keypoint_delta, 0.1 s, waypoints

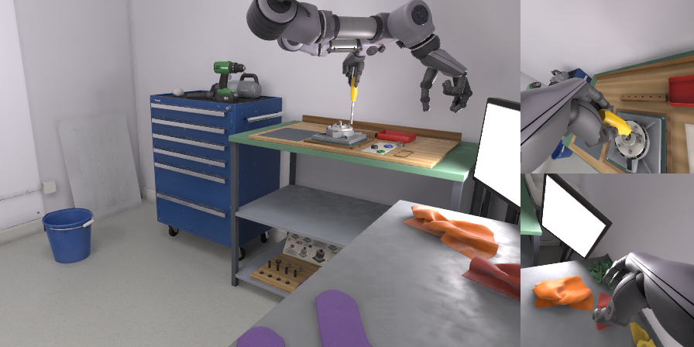R 443 123 1008, 0 100 0, 100 0 -2, 52, tips 15 13 125, 24 80 125, 5 80 125, -11 40 66, -27 38 59. L 407 130 1805, -4 100 1, 10 1 -99, 20, tips 15 -27 124, 22 -63 125, 5 -62 125, -12 -43 56, -28 -40 50. Base. Camera 1243, 0 29 96, 100 -1 0

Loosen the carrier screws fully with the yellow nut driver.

R500500500496500501505500501t500501499i500500501m500501501r500500500l500500500 L502499504489500522519500488t506462483i498522490m500517492r500500500l500500500 B500500500
